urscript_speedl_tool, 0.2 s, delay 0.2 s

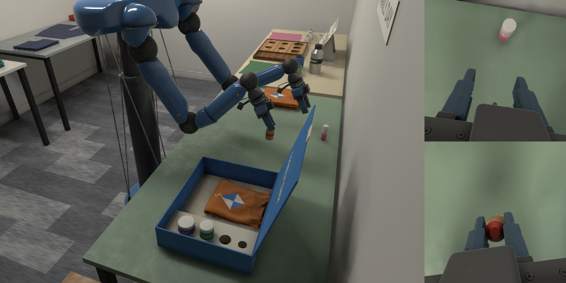R 248 703 1186, 47 88 -8, -17 0 -99, 25. L 455 732 1400, 42 89 -18, -40 0 -92, 54. Base. Camera 881, 0 55 83, 100 1 0

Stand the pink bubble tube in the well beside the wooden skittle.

speedl(in_tool([-0.053, 0.161, -0.034, -0.15, 0.02, 0.23]), a=5) # right
rq_move(205) # right
speedl(in_tool([0.088, 0.023, 0.129, 0.00, 0.00, 0.00]), a=5) # left
rq_move(120) # left
set_base([0.000, 0.000, 0.00])
